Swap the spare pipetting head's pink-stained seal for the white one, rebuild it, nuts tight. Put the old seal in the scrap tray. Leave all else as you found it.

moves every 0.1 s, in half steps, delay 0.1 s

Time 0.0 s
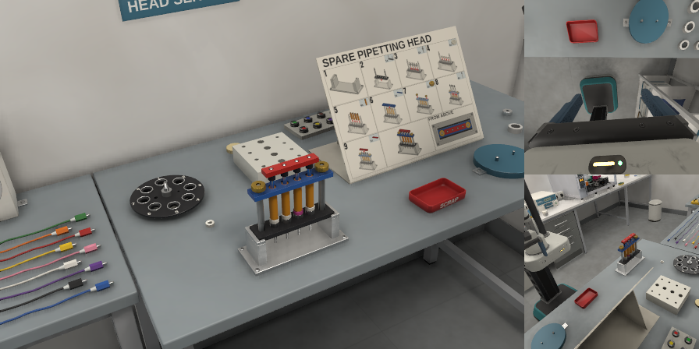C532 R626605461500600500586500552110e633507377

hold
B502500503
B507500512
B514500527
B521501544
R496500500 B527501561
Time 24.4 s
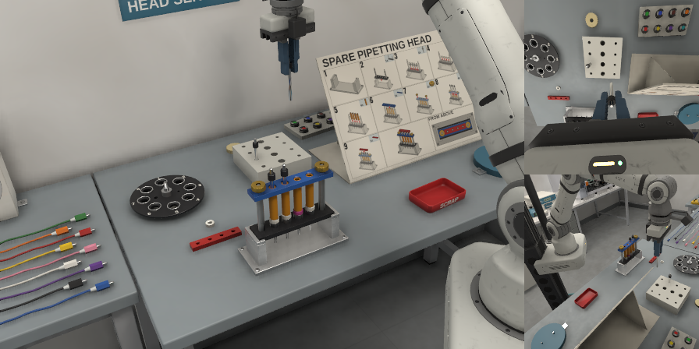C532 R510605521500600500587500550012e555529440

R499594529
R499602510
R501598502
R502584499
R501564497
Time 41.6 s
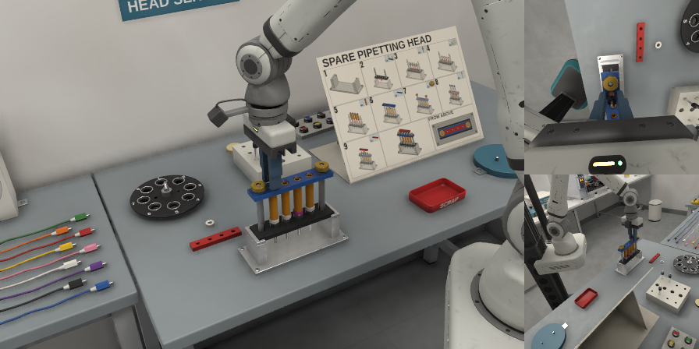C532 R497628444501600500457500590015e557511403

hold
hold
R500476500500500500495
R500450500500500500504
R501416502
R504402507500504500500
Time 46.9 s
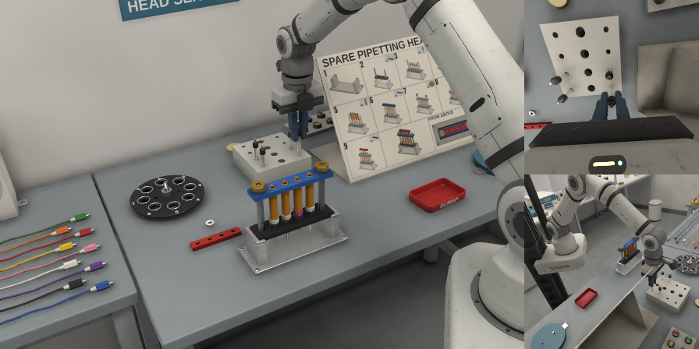C532 R513645518500600499590500543012e552538449

R500512500
R502512499
R502512499
R500512500
R500510500
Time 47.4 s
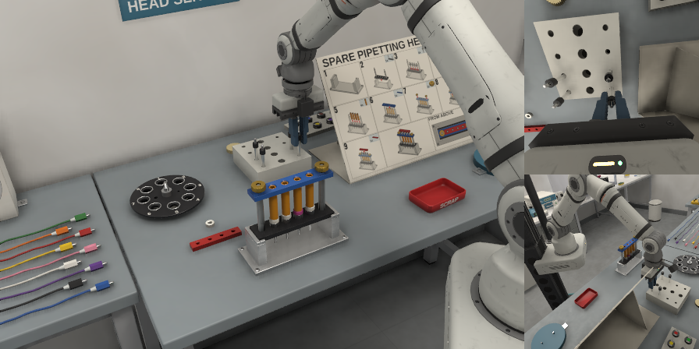C532 R514648518500600499590500543012e551539450

R500508500
R500506500
R500504500500500500510
R500502500500500500508
hold
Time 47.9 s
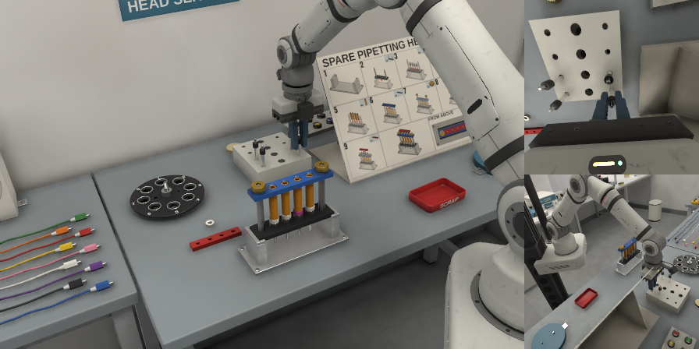C532 R513650518500600499590500543016e551541450

hold
hold
hold
hold
hold
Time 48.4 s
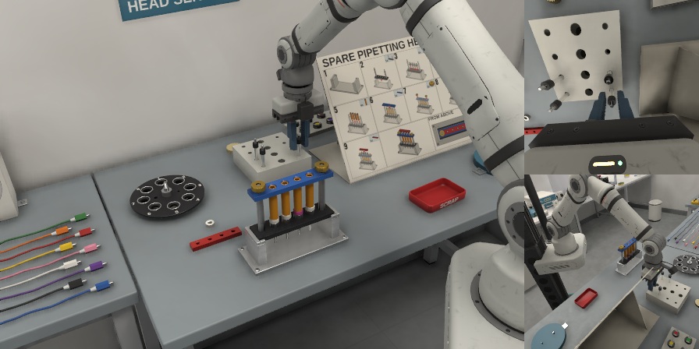C532 R514650518500600499590500543020e551541450

hold
hold
R500472500
R500442500
R500408500
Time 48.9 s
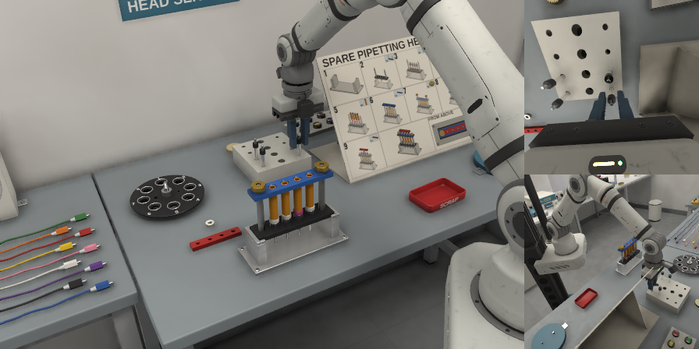C532 R513647518500600499590500543020e551540450

R502394499
R500382500
R501380497
R502384485
R502394468500506500503
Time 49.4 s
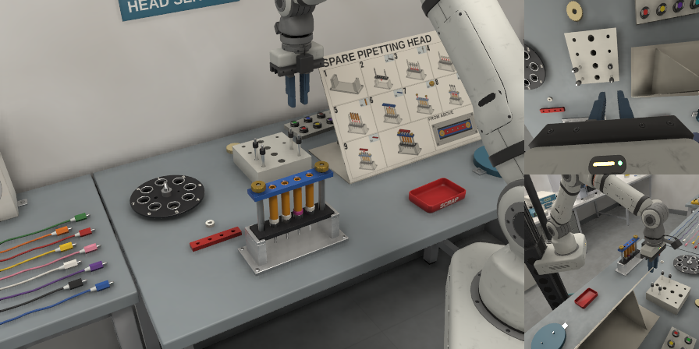C532 R514620518500600499590500543020e555531442

R503426456500540500500
R506460445500578500506
R506494430498606501500
R507506416500614500503
R508516406500618500500
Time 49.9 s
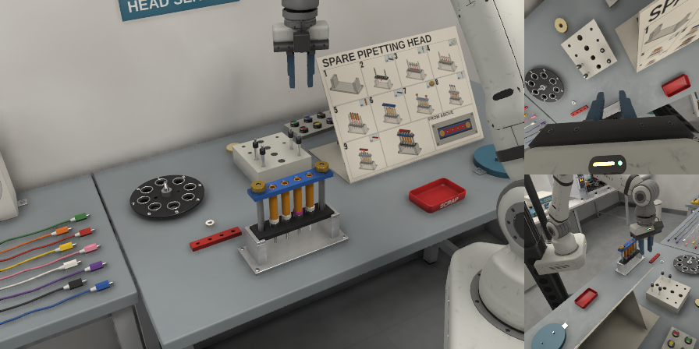C532 R515607504499600499599501489029e560520430

R510520402500620500500
R508524399498620501500
R508524399498620501505
R508524399498620501500
R509522400500620500503
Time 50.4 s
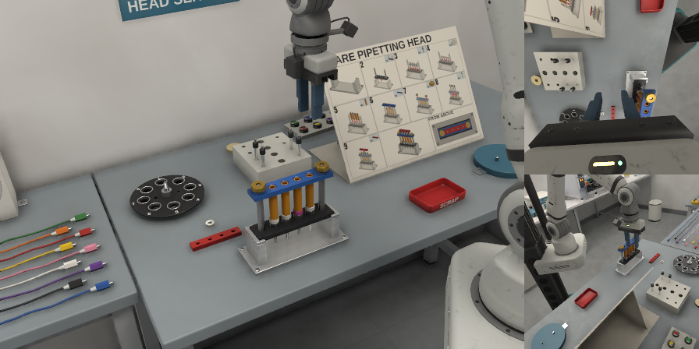C532 R518613479500600500542500409035e566512414

R510522402499616498500
R508522410497608499500
R507526428498590501500
R505530447498568501500
R503542470498538501500
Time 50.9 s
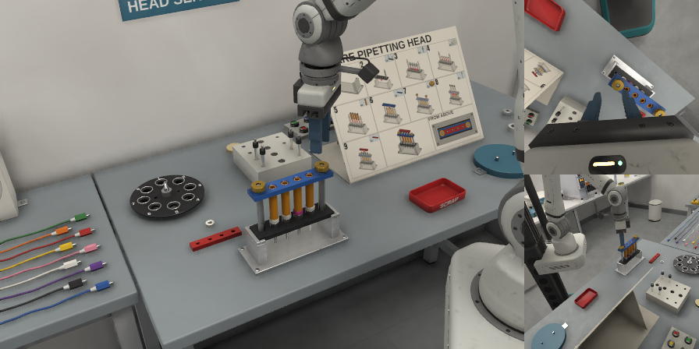C532 R520619458500600500455500411037e571507401

R500550488
R501542497500502500500
R500524500500500500480
R500508500
hold
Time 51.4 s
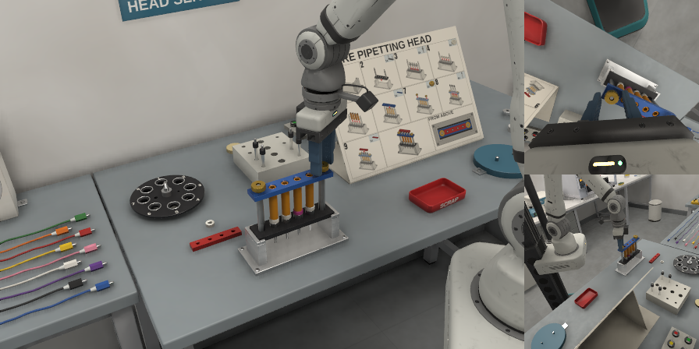C532 R520628455500600500445500416035e568508403

hold
hold
hold
hold
R500500500500500500490
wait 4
R500500500500454500500
R500500500500408500500
R500500500502382499500
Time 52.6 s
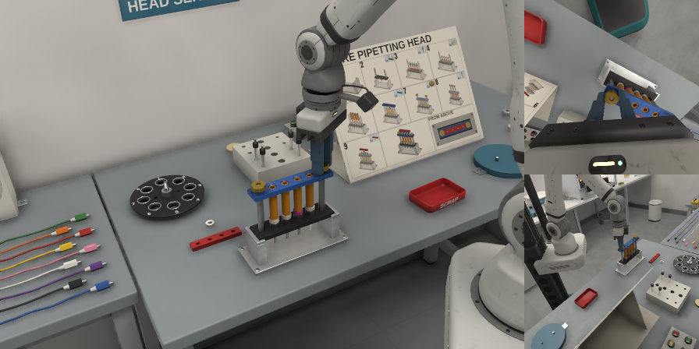C532 R520628455500600500453500412025e568508404

R500500500502380499500
R500500500500380500500
R500500500500380500500
R500500500500380500500
R500500500500380500500
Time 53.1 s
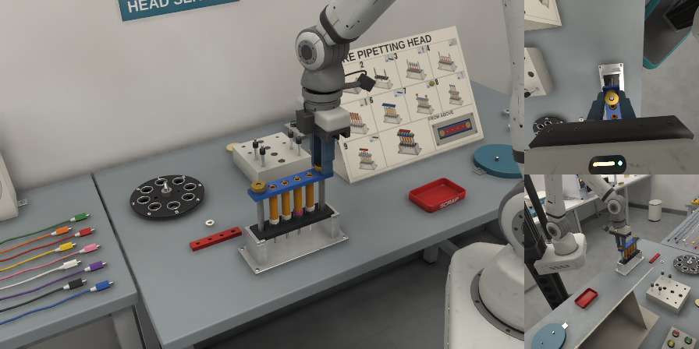C532 R520628455500600499552499414025e568508404

R500500500500380500500
R500500500500380500500
R502500499500380500500
R502500499500380500500
R502500499500380500500
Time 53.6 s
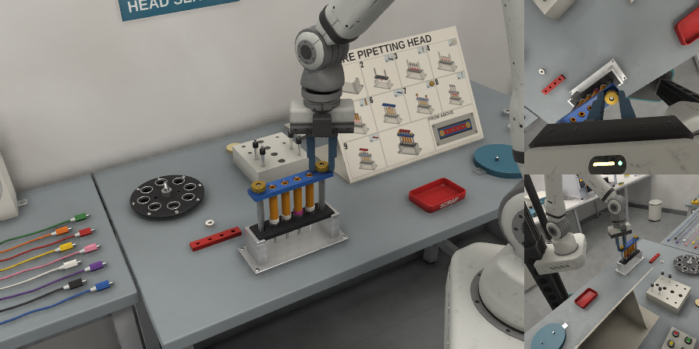C532 R520628455500600500600500501025e568508404

R500500500500380500500
R500500500500380500500
R500500500500380500500
R502500499500380500500
R502500499500380500500
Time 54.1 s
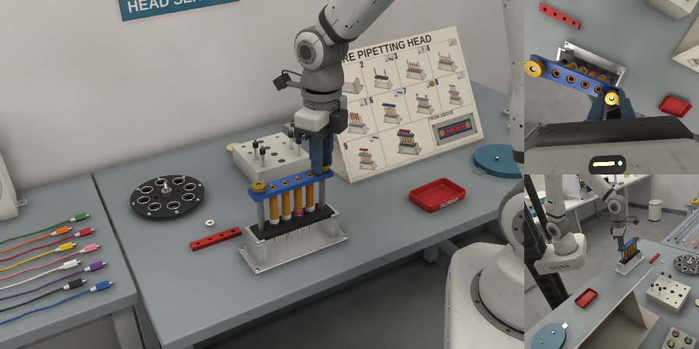C532 R520628455501600500550500587025e568508404

R502500499500380500500
R500500500500380500500
R500500500500380500500
R500500500500380500500
R501500502500380500500
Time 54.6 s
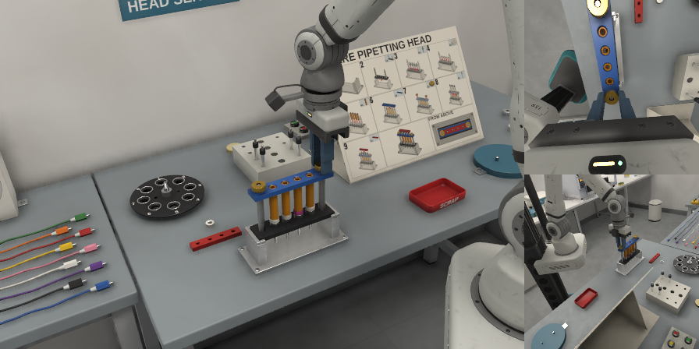C532 R520628455500600500451500587025e568508404

R501500502500380500500
R501500502500380500500
R500500500500380500500
R500500500500380500500
R500500500500386500510
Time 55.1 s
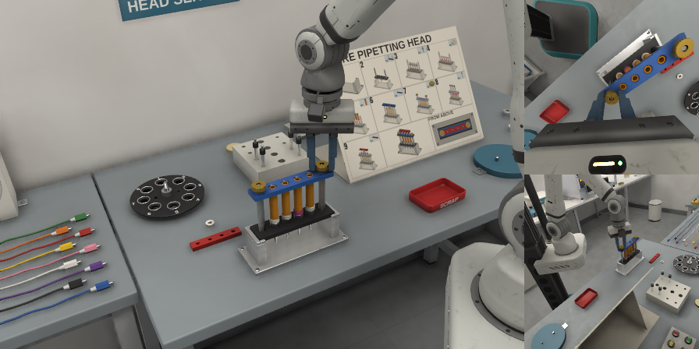C532 R520628455500600500400500502025e568508404

R500500500500426500507
R500500500500468500500
hold
R500500500500508500500
R500500500500548500500
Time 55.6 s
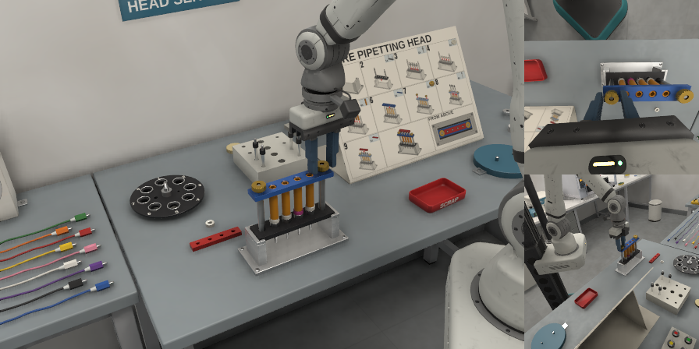C532 R520628455500600500413500450032e568508404

R500500500500590500500
R500498500500614500500
R500498500500620500500
R500500500500620500500
R500500500500620500500
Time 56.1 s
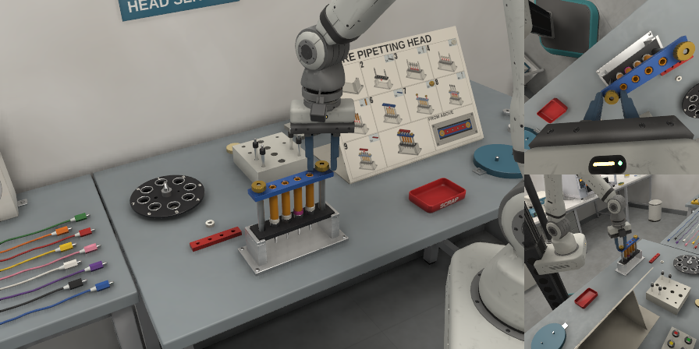C532 R520627455500600500402500519032e568508404

R500500500500620500500
R500500500500620500500
R500500500500620500500
R500500500500622500500
R500500500500622500500
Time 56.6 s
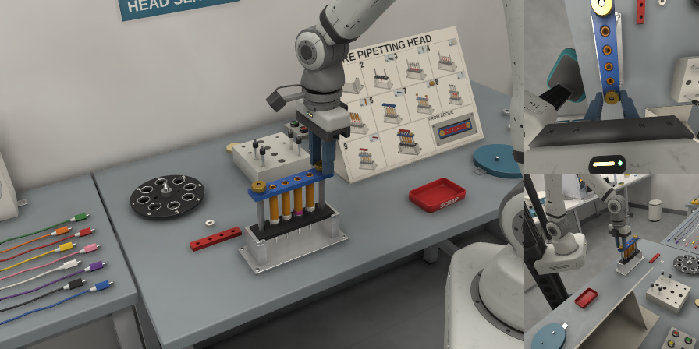C532 R520628455500600500467500594032e568508404

R500500500500620500500
R500500500498620501500
R500500500498620501500
R501500502500620500500
R500498500500620500500
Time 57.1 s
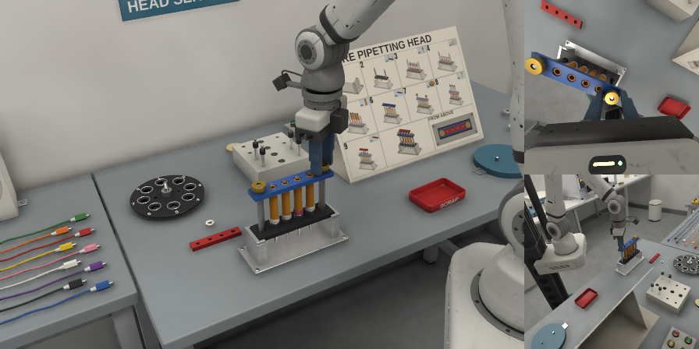C532 R520628455500600499565500576032e568508404

R500498500500620500500
R500500500500620500500
R500500500500620500500
R500500500500620500500
R502500499500622500500
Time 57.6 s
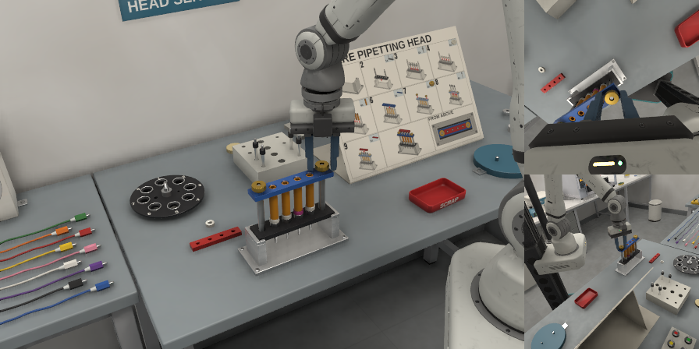C532 R520628455500600500599500483032e568508404

R500500500500622500500
R500500500500620500500
R500500500500620500500
R500500500500620500500
R500500500500620500500
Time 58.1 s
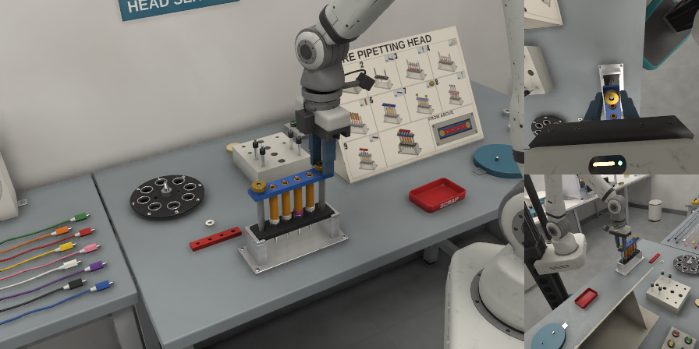C532 R520628455500600500535499406032e568508404

R500498500500620500500
R500500500500612500500
R500500500500574500500
R500500500500532500500
hold
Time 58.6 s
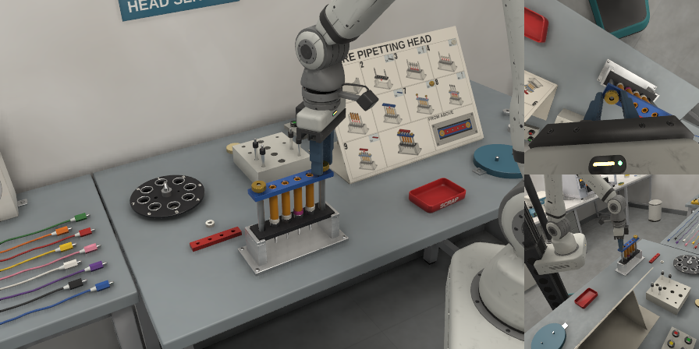C532 R520628455500600499446500416032e568508404

R500500500500500500488
R500500500
hold
hold
hold
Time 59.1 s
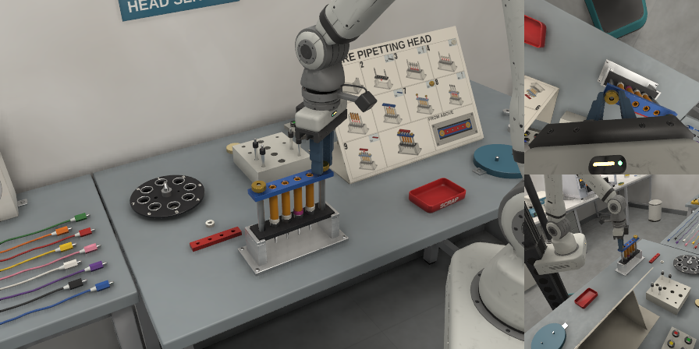C532 R520628455500600499443500418025e568508404

R500498500500500500492
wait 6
R500496500500454500500
R500496500501408502500
R500496500501380502500
R502498499500380500500
R502498499500380500500
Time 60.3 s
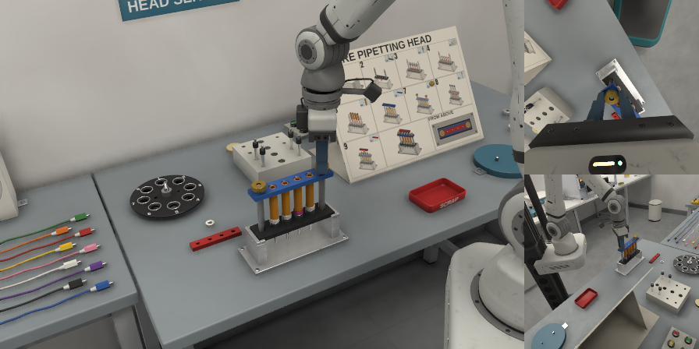C532 R520628455500600500501500400025e568508404

R500498500500380500500
R500496500502380499500
R500496500500380500500
R500498500500378500500
R500498500500378500500
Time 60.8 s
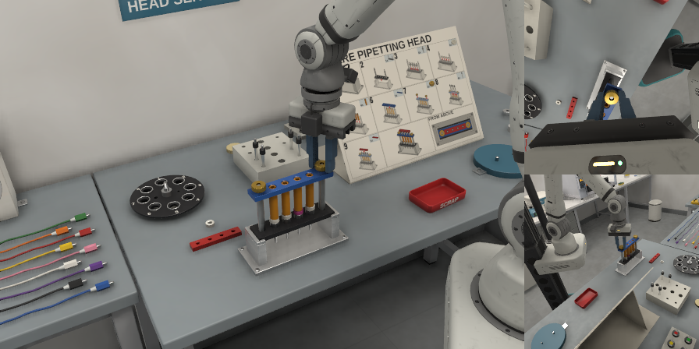C532 R520627455501600500586499450025e568508404

R500498500500380500500
R500496500500380500500
R500498500500380500500
R502496499501380502500
R502496499501380502500
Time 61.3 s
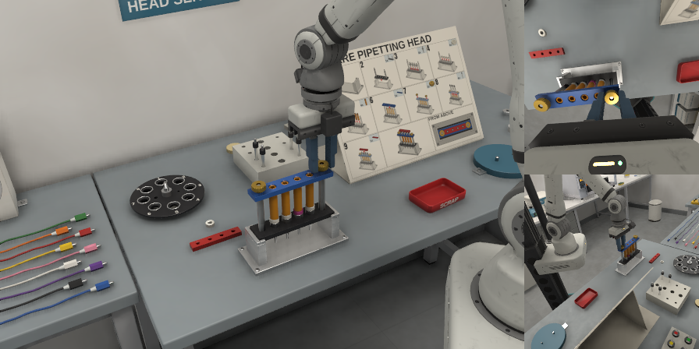C532 R520627455501600500587500549025e568508404

R500496500500378500500
R500496500500378500500
R500498500500380500500
R502498499500380500500
R500498500500380500500
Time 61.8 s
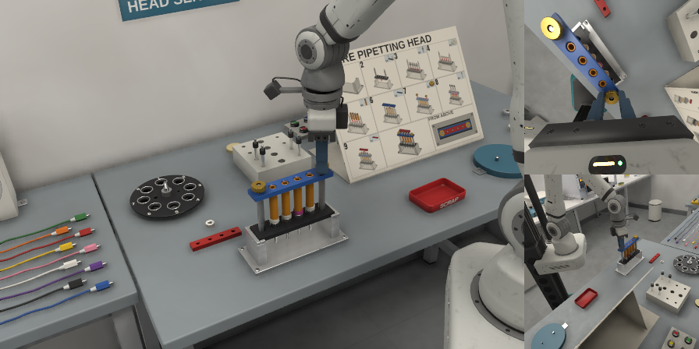C532 R520627455500600500501500600025e568508403

R500496500500380500500
R500496500500380500500
R500496500500378500500
R500498500500378500500
R500498500500380500500
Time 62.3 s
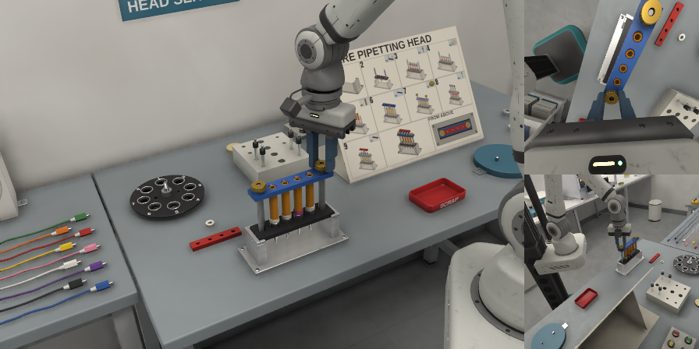C532 R520627455500600500414501551025e568508404

R502498499500380500500
R502498499500380500500
R500496500500386500510
R500496500500426500507
R500498500500468500500
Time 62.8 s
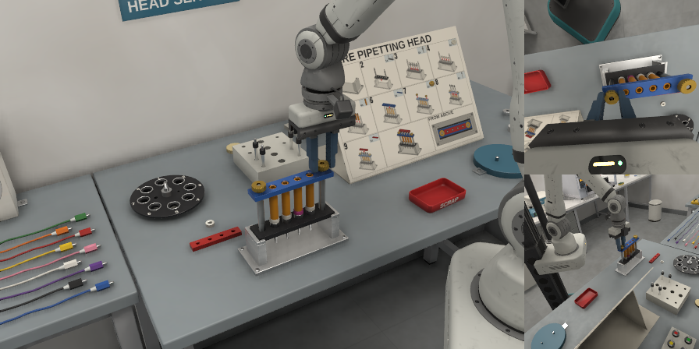C532 R520627455500600500410500455027e568508404

hold
R500500500500508500500
R500500500500548500500
R500500500500590500500
R500500500500614500500
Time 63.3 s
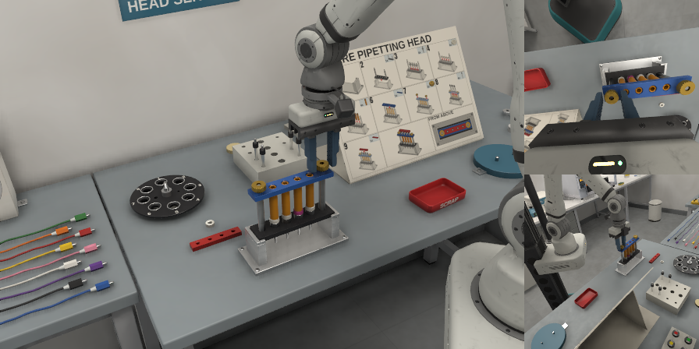C532 R520627455500600500405500469032e568508403

R500500500500620500500
R502498499500620500500
R502498499500620500500
R500500500500620500500
R500500500500620500500
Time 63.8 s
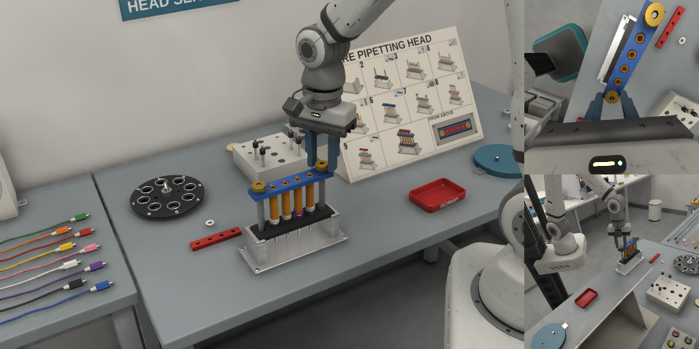C532 R521627455500600500424500565032e569508403

R500500500500620500500
R500498500500620500500
R500500500500620500500
R500500500500622500500
R500500500500622500500
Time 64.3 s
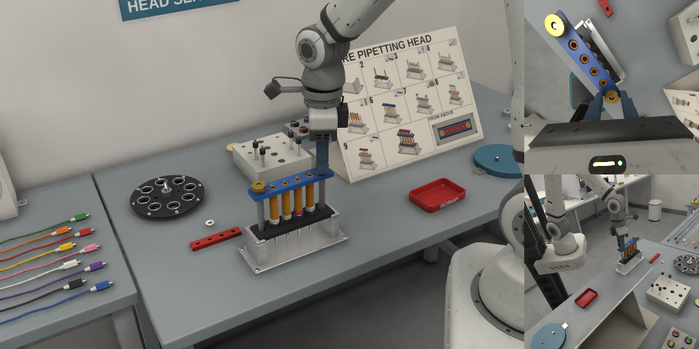C532 R521627455500600500518500598032e569508403

R500500500500620500500
R500500500500620500500
R500500500498620501500
R500498500498620501500
R500498500500620500500
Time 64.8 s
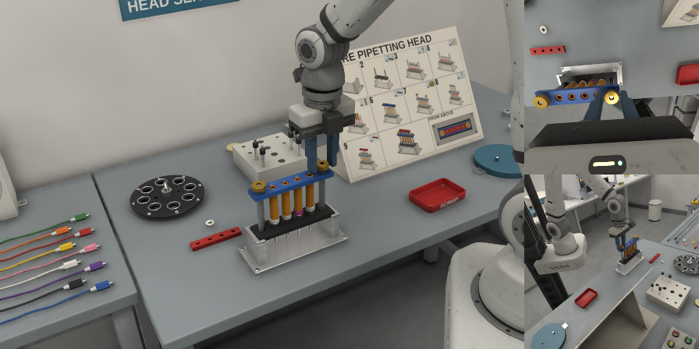C532 R520627455500600500594500534032e568508403

R500500500500620500500
R500500500500620500500
R500500500500620500500
R500500500500620500500
R500500500500622500500
